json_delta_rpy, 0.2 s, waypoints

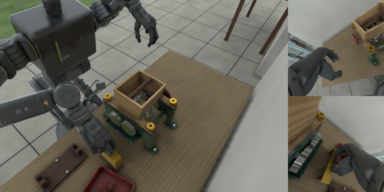R 514 -204 876, -1 0 -100, 100 -7 -1, 32, tips 15 23 125, 24 70 125, 6 70 125, -10 40 66, -22 39 60. L 356 215 1018, 0 0 -100, -99 -17 0, 38, tips 15 -20 124, 24 -74 126, 6 -74 125, -10 -40 66, -22 -39 60. Base. Camera 781 -344 1455, -39 53 -76, 78 62 3

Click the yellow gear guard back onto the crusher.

{"right": {"position": {"x": 1.7, "y": -1.1, "z": -0.2}, "thumb": {"thumb_x": -0.1, "thumb_y": 0.0, "thumb_z": 0.1}, "index": {"index_x": -0.3, "index_y": 0.3, "index_z": -0.1}, "middle": {"middle_x": 0.0, "middle_y": -0.1, "middle_z": 0.0}, "ring": {"ring_x": 0.4, "ring_y": -0.2, "ring_z": -0.3}, "little": {"little_x": 0.3, "little_y": -0.4, "little_z": -0.3}}, "left": {"position": {"x": 0.1, "y": -0.2, "z": -0.2}, "thumb": {"thumb_x": 0.0, "thumb_y": -0.2, "thumb_z": 0.0}, "index": {"index_x": -0.2, "index_y": -0.5, "index_z": 0.0}, "middle": {"middle_x": 0.0, "middle_y": 0.1, "middle_z": 0.0}, "ring": {"ring_x": 0.0, "ring_y": 0.1, "ring_z": 0.0}, "little": {"little_x": 0.2, "little_y": 0.0, "little_z": 0.1}}, "base": {"forward": 0.1, "left": 0.0, "turn_left": 0.0}}
